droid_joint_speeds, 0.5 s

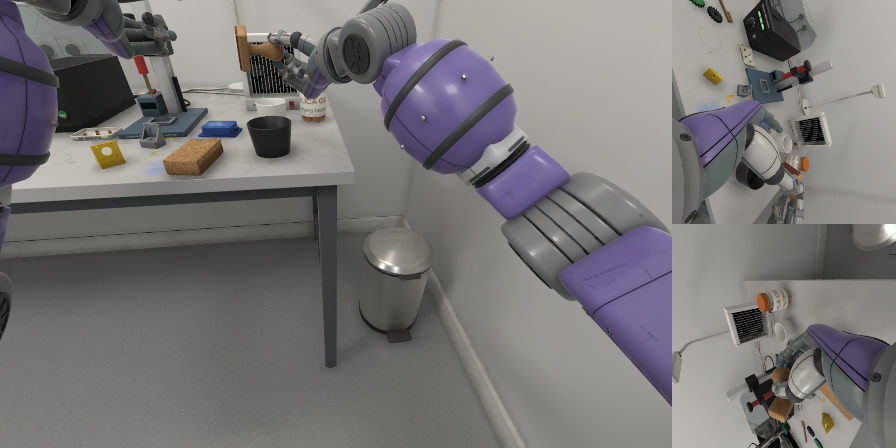R joints 121 16 -48 72 -132 48 -22, 813 21 184, 58 77 27, 60 -18 -78, 22, tips 15 28 124, 25 64 125, 6 66 125, -10 43 56. L joints 114 22 -21 92 30 -83 130, 758 152 231, 73 -68 -5, -57 -65 50, 57, tips 15 3 125, 15 -96 126, 6 -43 74, -10 -40 65. Torso joints 149. Camera 252 -10 234, 79 -9 -60, -12 -99 0

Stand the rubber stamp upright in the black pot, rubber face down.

[0.23, -0.04, -0.21, -0.22, 0.14, 0.08, -0.63, 0.92, 0.000, 0.000, 0.000, 0.000, 0.000, 0.000, 0.000, 0.000, 0.000, 0.000, 0.000, 0.000, 0.17, 0.20, -0.11, -0.04, 0.22, -0.15, -0.64, 0.40, 0.000, 0.000, 0.000, 0.000, 0.000, 0.000, 0.000, 0.000, 0.000, 0.000, 0.000, 0.000, 0.000]
